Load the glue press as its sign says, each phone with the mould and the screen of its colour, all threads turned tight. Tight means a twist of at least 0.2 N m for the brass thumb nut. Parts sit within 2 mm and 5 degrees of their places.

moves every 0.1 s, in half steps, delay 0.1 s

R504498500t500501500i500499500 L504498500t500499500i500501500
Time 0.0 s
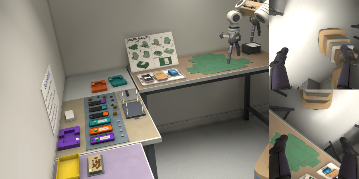C523 R692630726500600500436500423126t500426646i500574647e751566730 L634638656500600500564500577126t500575646i500426647e659569607

R509506516500498500500t500512500i500488500 Lt500488500i500512500
R516516539500494500500
R528530569500490500500t500511499i500489499 L502496502t500489500i500511500
R537540592500486500500t500507499i500490499 Lt500493500i500511500
R542548606500482500500t500506500i500489500 Lt500494500i500511500
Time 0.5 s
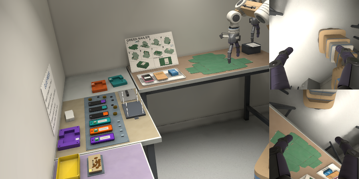C523 R697636740500600500441500419102t500440646i500559647e755566744 L633638656500600500564500577103t500560646i500441647e659569607

R544550612500482500500t500505500i500488500 Lt500495500i500511500
R544552614502482500500t500506500i500488500 Lt500494500i500511500
R542552614502482502500t500507500i500488500 Lt500493500i500510500
R544552614502482500500t500508500i500488500 Lt500492500i500504500
R544554618502480500500t500508500i500488500e522540569 Lt500492500i500503500
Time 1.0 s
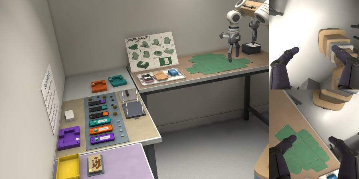C523 R707651770500600500456500410074t500450646i500541647e764572765 L634638656500600500564500577077t500550646i500456647e659569607

R542552616502482500500t500508500i500488500e517546565 Lt500499500
R542552616502482500500t500508500i500495500e517548559 L504498500t500497500i500514499
R544550612502482500500t500508500i500495500e513544547 Li500501500
R540546604502484500500t500511500e508544542 Lt500497500
R535540592502486500500t500501500e502542534 Lt500497500
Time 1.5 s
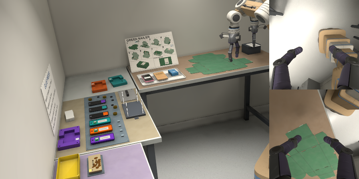C523 R718665800500600499472499404051t500463646i500530647e770584780 L634638656500600500564500577068t500545646i500460647e659569607

R526530573502488500500t500508499i500485497e497534522
R519522551502492500500t500505500i500499500e493528514
R514512533502494500500t500505500e493522510
R507506518t500502500
Rt500501500
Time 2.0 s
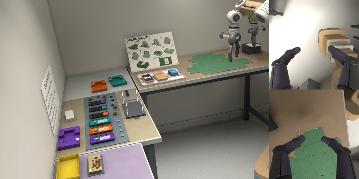C523 R723671812500600500479500402040t500470646i500527646e770589784 L634638656500600500564500577068t500543646i500458647e659569607

hold
hold
R502496498
hold
L504496498
hold
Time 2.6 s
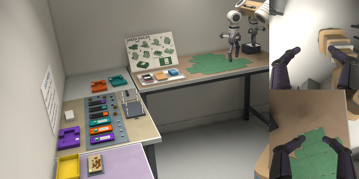C523 R723671813500600500479500402041t500471646i500528647e769590784 L634638656500600500564500577068t500543646i500458647e659569607

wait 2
L502496496
L498494492502496502500
L493492486502492502500
L487488477504488504500
L482484467506482504500e511498473
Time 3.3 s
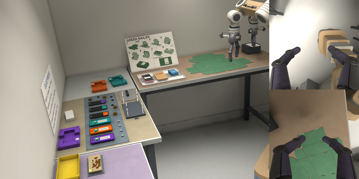C523 R723671813500600500479500402041t500471646i500528647e769590784 L633637655500600501562500579068t500543646i500458647e659569605

L480482457508476506500e516498463
L475480449510472505500e518502455
L473480441512468505500e517506449
L472482433514464503500e519512443
L476488427516462503500e521518437
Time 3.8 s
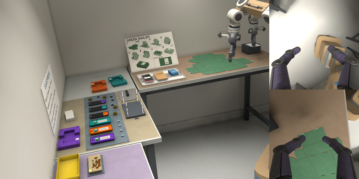C523 R723671813500600500479500402041t500471646i500528647e769590784 L626632642494599510540493591068t500543646i500458647e664570590

L478494423520458501500e522526431
L482502425522458499500e520534431
L486512427524458495500e518542431
L488522431526458491500e516552431
L493534440527460489500e511562435
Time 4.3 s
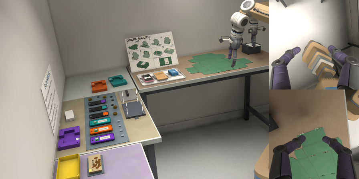C523 R723671813500600500479500402041t500471646i500528647e769590784 L620633625490596525507476597068t500543646i500458647e669578574

L498544454527464485500e505570442
L500552470529468480500e497578448
L501558490529472478500e490580460
L503562510527478477500e481582473
L506562530525484475500e471586484
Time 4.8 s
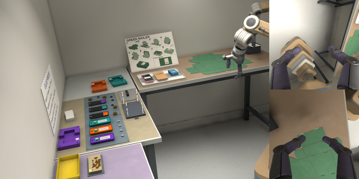C523 R723671813500600500479500402041t500471646i500528647e769590784 L619647616494587550469451582068t500543646i500458647e669602557

L509558548521490475500e460582498
L511552563517494475500e454576508
L516546577515500475500e447568523
L525540591512506471500e436558537
L531534594506510468500
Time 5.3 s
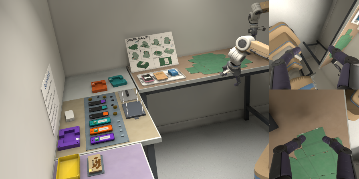C523 R723671813500600500479500402041t500471646i500528647e769590784 L621660629508577563454447571068t500543646i500458647e661618558

L535526592500514470500
Re492502498 L537520586495514474500e437510567
L536512578489514479500e443490567
L529502565481512485500e450470571
L527502553477510489500e458462570
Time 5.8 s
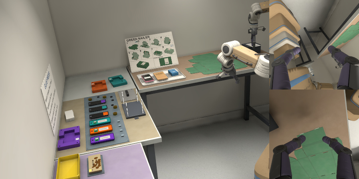C523 R723671813500600500479500402041t500471646i500528647e769590784 L630668654537573558450463578068t500543646i500458647e642622577

L518498535474506497500e469454564
L509494522472504501500e477444561
R504498498 L501490512472500503500e485440557
L494488502472496507500e495436550
L488484495472494509500e500438544
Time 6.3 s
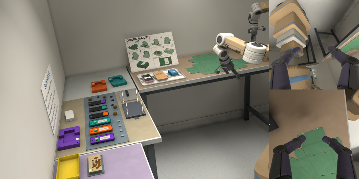C523 R723671813500600500479500402041t500471646i500528647e770590784 L633667661539584537453484587068t500543646i500458647e637608591

L483482489475490511500e506440540
L481480485477488513500e510444536
L481478481479488513500e513448527
L481476479483490511500e513456523
L483478481485490511500e513462519
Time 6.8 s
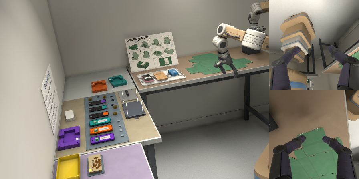C523 R723671813500600500479500402041t500471646i500528647e770590784 L627663657528594521446497584068t500543646i500458647e640594598

L485482483489490511500e513468517
L491486486490492509500e511476513
L495488490e507484512
L498492494496498502500
L500496498
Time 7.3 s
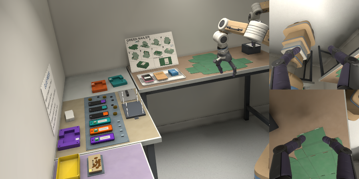C523 R723671813500600500479500402041t500471646i500528647e770590784 L623660653520597515440500580068t500543646i500458647e643588599

hold
hold
hold
hold
B502501501
B505503502
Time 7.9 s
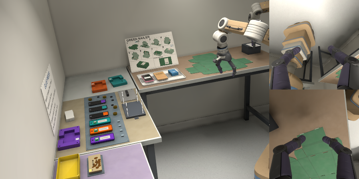C523 R722671813500600500479500402041t500471646i500528647e769590784 L623659653520597515440500580068t500543646i500458647e643588600

B508504503
B510506504
B513507505
B516508506
B519510508
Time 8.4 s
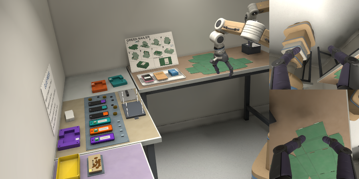C523 R713671814500600500480500402041t500471646i500528647e760590786 L617660652520597515439500579068t500543646i500458647e637588599

B520512508
B523513509
B526514510
B528515512
B531517513
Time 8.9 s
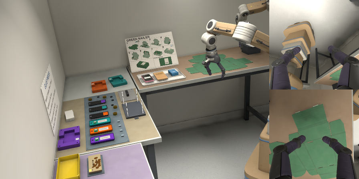C523 R694671815500600500484500401041t500471646i500528647e742590788 L603660650519597516436500577068t500543646i500458647e625588598

L502498498 B533518513
B535520513
B536521515
B538521516
B540522516
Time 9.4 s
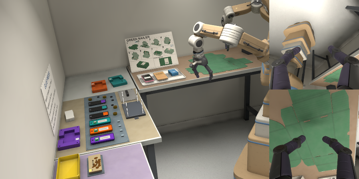C523 R665671815500600500489500401041t500471646i500528647e714590791 L583660646518597517432500573068t500543646i500458647e608588594

B541523516
B543524517
B545525518
B545526518
B546527519
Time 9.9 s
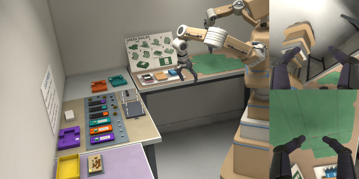C523 R630671813500600500495500400041t500471646i500528647e681590793 L559660639517597518427500569068t500543646i500458647e587588590

B548527520
B548526519
B548527519
B549528520
B548528520
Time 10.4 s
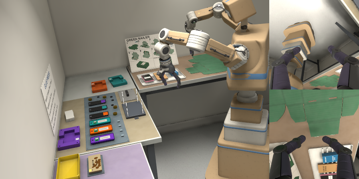C523 R591671809500600500503500400041t500471646i500528647e643590792 L532660630516597519423500563068t500543646i500458647e565588583

B549528520
B548527519
B548527519
B548527519
B548527519
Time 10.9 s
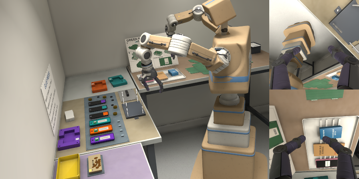C523 R552671801500600500510500400041t500471646i500528647e606590788 L507660619514597520418500558068t500543646i500458647e542588574

B547526519
B545525519
B543524518
B543525517
B542524517
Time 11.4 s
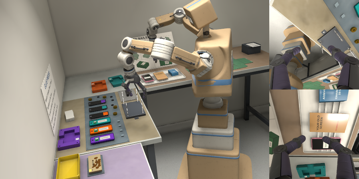C523 R517671792500600500516500401041t500471646i500528647e571590783 L484659607513597521415500552068t500543646i500458647e522588564

B540522516
B538521515
B536520515
B534519514
B533518513
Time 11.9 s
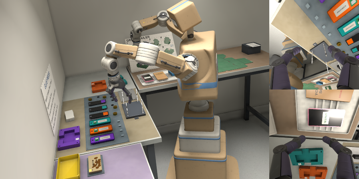C523 R488671782500600500522500402041t500471646i500528647e542590776 L465660596512597522412500547068t500543646i500458647e506588555

B530517512
B528516511
B526515510
B523513509
B521511509
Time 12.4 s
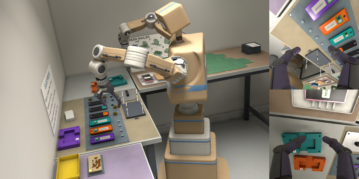C523 R467671774500600500526500403041t500471646i500528647e522590770 L451660587511597522410500544068t500543646i500458647e494588548

B518510508
B515508506
B513507505
B510506504
B507504503
